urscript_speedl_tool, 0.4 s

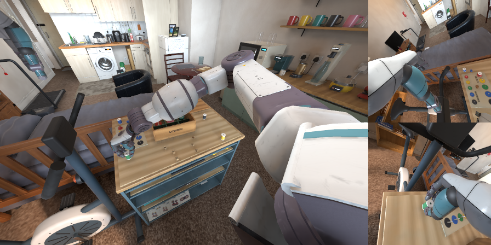R -299 540 389, 0 100 -1, -99 0 15, 19, tips 22 37 153, 34 76 154, 9 77 155. L -490 128 430, 0 100 0, 73 0 -68, 119, tips 22 14 152, 30 -130 154, 6 -130 154. Camera 620, 0 64 77, 100 0 0

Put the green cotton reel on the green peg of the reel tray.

speedl(in_tool([-0.216, 0.060, -0.039, 0.00, 0.01, 0.40]), a=5) # right
rq_move(247) # right
set_thumb([0.001, 0.006, -0.001]) # right
set_index([-0.001, -0.003, 0.000]) # right
set_middle([0.001, -0.003, -0.003]) # right
speedl(in_tool([0.000, 0.000, 0.000, 0.00, 0.00, 0.00]), a=5) # left
rq_move(0) # left
set_thumb([0.000, 0.000, 0.000]) # left
set_index([0.000, 0.000, 0.000]) # left
set_middle([0.000, 0.000, 0.000]) # left
